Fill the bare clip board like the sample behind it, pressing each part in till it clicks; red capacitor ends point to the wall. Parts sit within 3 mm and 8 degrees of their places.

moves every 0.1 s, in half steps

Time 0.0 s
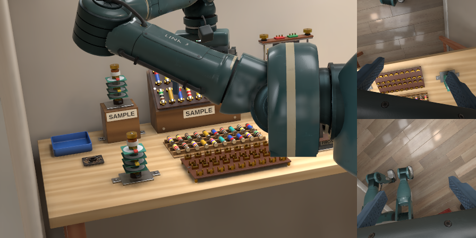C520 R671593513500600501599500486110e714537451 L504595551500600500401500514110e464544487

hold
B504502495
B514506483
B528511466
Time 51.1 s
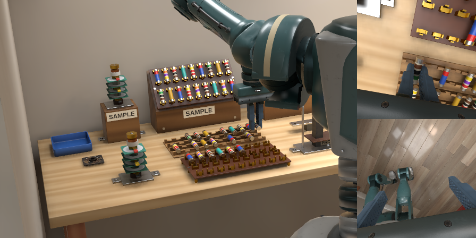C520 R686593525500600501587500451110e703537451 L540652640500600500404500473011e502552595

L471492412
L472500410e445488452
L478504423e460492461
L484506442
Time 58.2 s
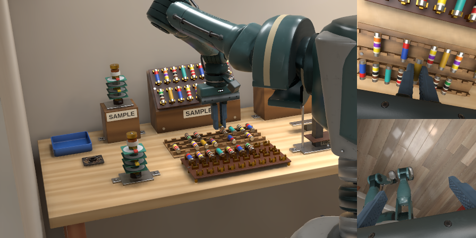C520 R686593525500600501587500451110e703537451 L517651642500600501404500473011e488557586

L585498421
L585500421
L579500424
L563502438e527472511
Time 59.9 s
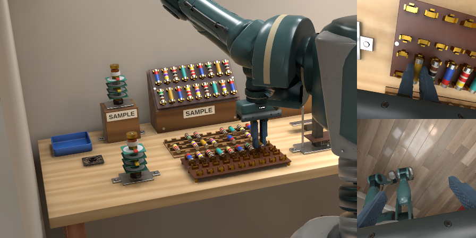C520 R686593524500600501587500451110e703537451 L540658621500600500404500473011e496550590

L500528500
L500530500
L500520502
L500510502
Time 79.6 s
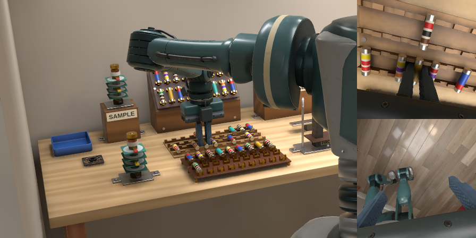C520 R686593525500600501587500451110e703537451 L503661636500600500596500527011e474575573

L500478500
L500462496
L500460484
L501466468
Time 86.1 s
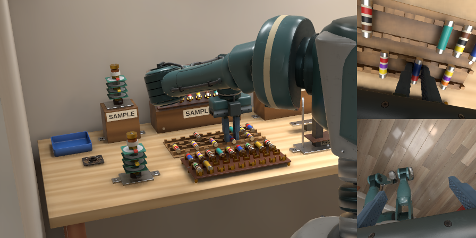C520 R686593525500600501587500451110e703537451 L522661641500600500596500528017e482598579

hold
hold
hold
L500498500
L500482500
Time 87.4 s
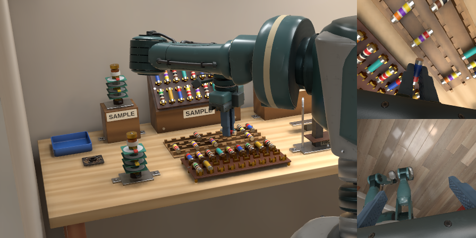C520 R686593525500600501587500451110e703537451 L519652630500600500548500588011e475574574

L486500442498388500500e500402482
L486500444500386500500e502420480
L484500444500388500500
L484500444498388500500
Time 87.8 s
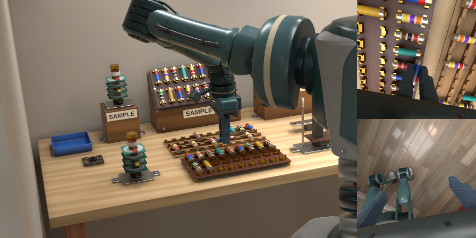C520 R686593525500600501587500451110e703537451 L517652618500600501469499595011e475556569

L486500444498388500500
L486500444498388500500
L486500444500388500500
L488502446500392502500
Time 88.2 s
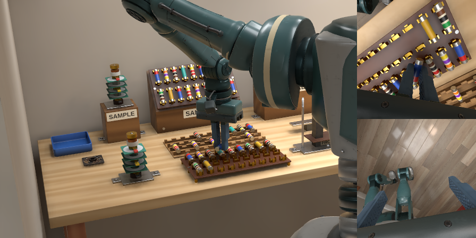C520 R686593525500600501587500451110e703537451 L513652606500600501409500542011e477544565

L489502451498402500500
L490504459498418500500
L491504469498436500500
L494510479500460500500
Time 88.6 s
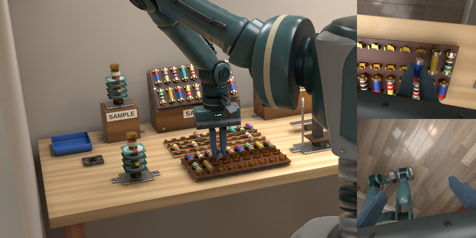C520 R686593525500600501587500451110e703537451 L512652597500600500401500487011e479539562

L497512490500480500500
L500508496
hold
hold
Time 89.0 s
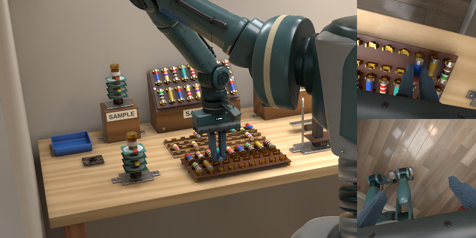C520 R686593525500600501587500451110e703537451 L511654595500600500404500473011e479539563

L500508500
L500516498
L500520498
L500518500
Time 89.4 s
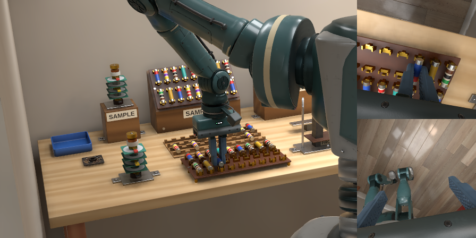C520 R686593525500600501587500451110e703537451 L511657595500600500404500473011e478541564

L500520500
L500522500
L500520500
L500520500500500500500
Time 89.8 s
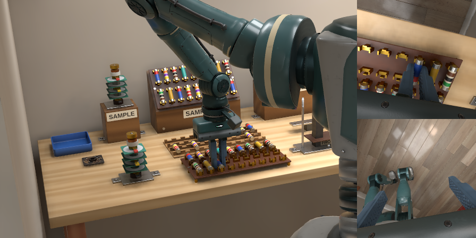C520 R686593524500600501587500451110e703537451 L511658595500600500404500473011e478543565

L500510500
L500500500
L500496500
hold
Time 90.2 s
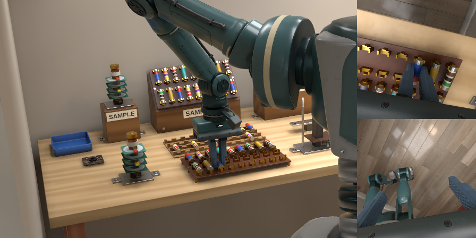C520 R686593525500600501587500451110e703537451 L511658595500600500404500473011e478543565

hold
hold
L500500500
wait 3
L500500500500500500510
L500500500500500500506
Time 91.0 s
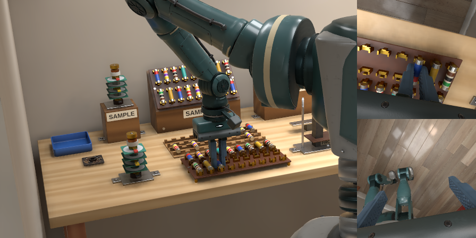C520 R686593525500600501587500451110e703537451 L511658595500600500404500473012e478543565

hold
hold
L500498500
L500484500
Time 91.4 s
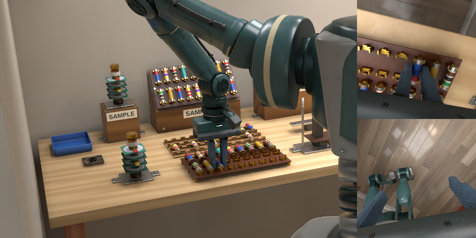C520 R686593525500600501587500451110e703537451 L511658595500600500404500473017e478542565

L500464500
L493462507
L486474521
L467488543
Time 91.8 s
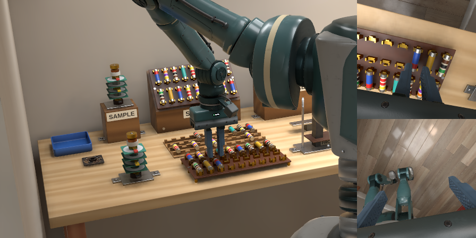C520 R686593525500600501587500451110e703537451 L510652597500600500404500473017e479537561

L451492565
L437496580
L432498587500500498500
L432500589
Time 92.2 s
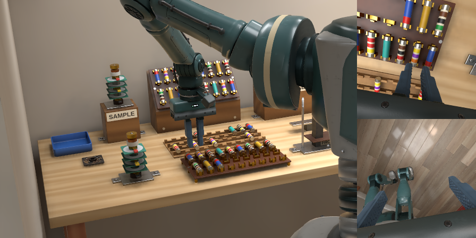C520 R686593525500600501587500451110e703537451 L495650615500600500404500473017e476544562

L436500586
L446504571
L458510554
L472518535
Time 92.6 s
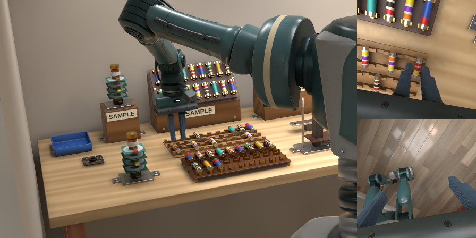C520 R686593525500600501587500451110e703537451 L484652629500600500404500473017e474555567

L486524521
L495518508
L500508502
hold
L500500500
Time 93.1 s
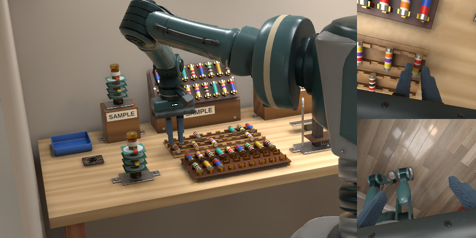C520 R686593525500600501587500451110e703537451 L483655631500600500404500473017e474559568

hold
L500508500
L500518502
L498526502
L498526500
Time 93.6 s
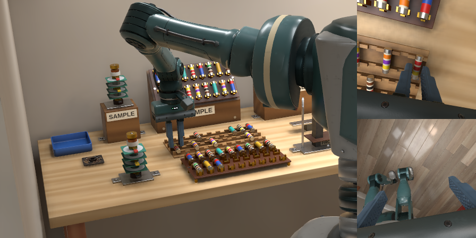C520 R686593525500600501587500451110e703537451 L483658631500600500404500473017e474561569

L500518500
L502510500500500500483
L500504500
hold
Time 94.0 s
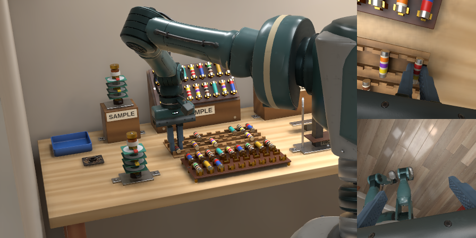C520 R686593525500600501587500451110e703537451 L483661631500600500404500473011e473563570

hold
L500500500
L500486500
L500468500
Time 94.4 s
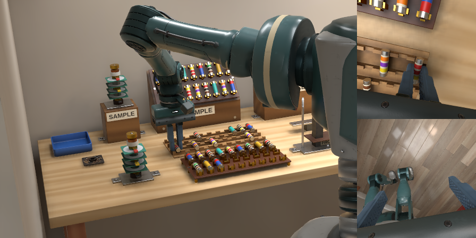C520 R686593525500600501587500451110e703537451 L483659631500600500404500473011e474562569

L509458491
L520462478
L541474458
L561482438
